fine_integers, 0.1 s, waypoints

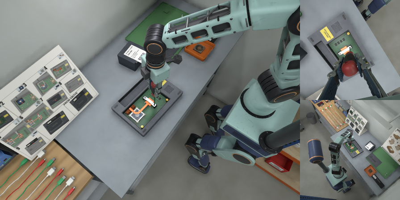R 406 244 185, 0 0 -100, -94 35 0, 31. Base. Camera 177 574 884, 27 -36 -89, -79 -61 0
40584,24414,18467,17878,-25775,-5,3127,0,0,0

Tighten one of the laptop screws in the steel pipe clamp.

40584,24414,19067,22950,-21369,36,89,8,11,3
